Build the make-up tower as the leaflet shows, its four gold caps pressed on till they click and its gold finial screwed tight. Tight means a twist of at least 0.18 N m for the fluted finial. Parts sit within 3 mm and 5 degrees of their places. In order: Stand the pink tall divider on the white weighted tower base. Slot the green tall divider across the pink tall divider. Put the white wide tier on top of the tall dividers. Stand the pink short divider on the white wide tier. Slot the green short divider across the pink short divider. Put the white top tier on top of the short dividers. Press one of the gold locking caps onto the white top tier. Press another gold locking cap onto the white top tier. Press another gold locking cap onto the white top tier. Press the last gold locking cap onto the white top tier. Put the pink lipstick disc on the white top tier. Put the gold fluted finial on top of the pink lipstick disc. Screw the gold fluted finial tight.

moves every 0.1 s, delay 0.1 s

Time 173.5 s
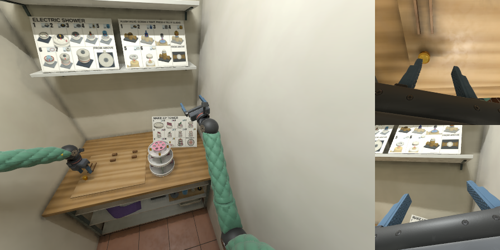C537 R509583417461476589591473533110e555683279 L321707380501600501600499494058e317570280

L485504496
hold
hold
hold
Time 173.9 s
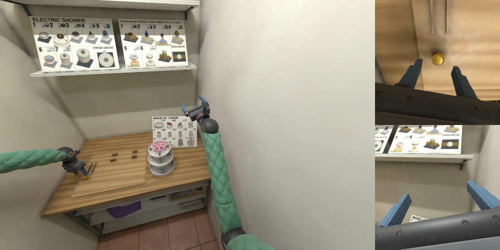C537 R509583417461476589591473533110e556683279 L316710379500600500600500494058e318572281

hold
hold
L501508498500500500492
L501519498500500500488e510510523
L502525498
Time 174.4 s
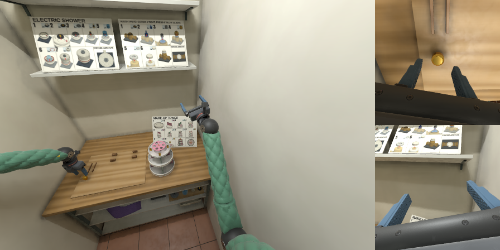C537 R509583417461476589591473533110e555683279 L315711379500600500600500494053e318573282

L502525498
L501519498
L501512498
L501505499
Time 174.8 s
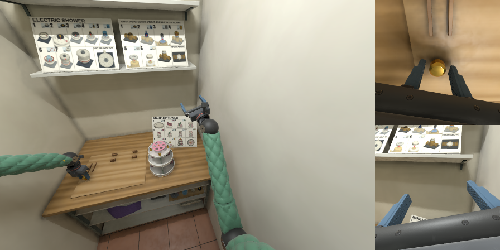C537 R509584417461476589591474533110e555683278 L316722379500600500600500494046e321577288

hold
L501497498
L501497498500500500460
L501497499500500500460
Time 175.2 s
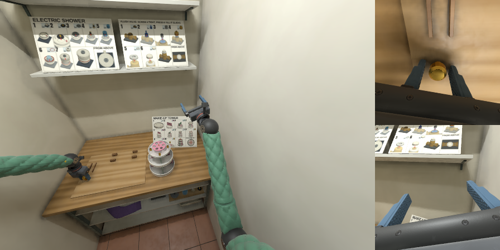C537 R509584417461476589591473533110e555683278 L316724379500600500600500494046e321578289

L501498499500500500460
L501498499500500500471
hold
hold
hold
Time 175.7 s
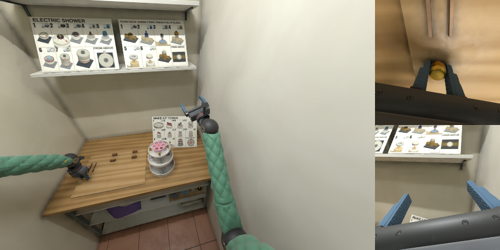C537 R509584417461476589591473533110e555683279 L316724379500600500600500494028e321578289

hold
L501485498
L502471499500499501500
L509459501500497500500
L520455503500495500500
